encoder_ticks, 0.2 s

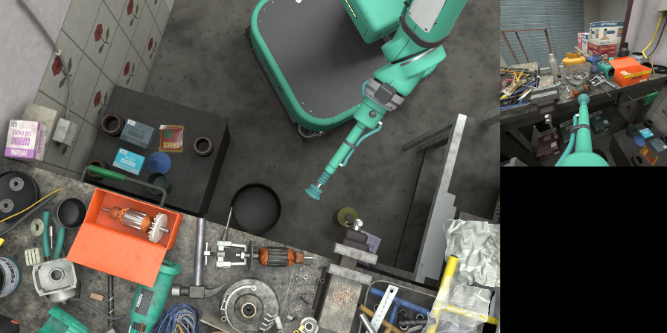R joints -64 1 46 117 58 -63 -1, 447 415 98, 81 43 -40, 51 -85 11, 40. Torso joints 525. Camera 578 416 1007, -6 -11 -99, -88 47 0
1323,2059,2573,3384,2713,1329,2039,40,525

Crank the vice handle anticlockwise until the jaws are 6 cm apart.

1253,2102,2620,3355,2764,1213,2034,40,525
